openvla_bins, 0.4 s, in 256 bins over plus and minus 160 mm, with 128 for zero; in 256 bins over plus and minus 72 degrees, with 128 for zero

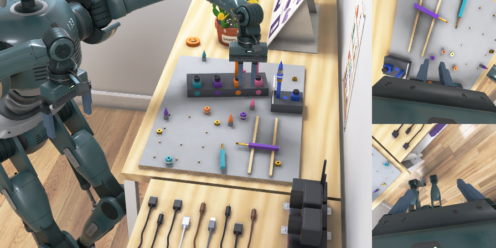R -281 -8 1497, 1 81 59, -60 48 -64, 110. L 182 -127 1871, -1 89 45, -100 -3 4, 26. Base. Camera 1967, -1 -81 -59

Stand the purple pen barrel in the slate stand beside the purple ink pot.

128 128 128 128 128 128 255 132 147 122 140 150 142 60 128 128 128
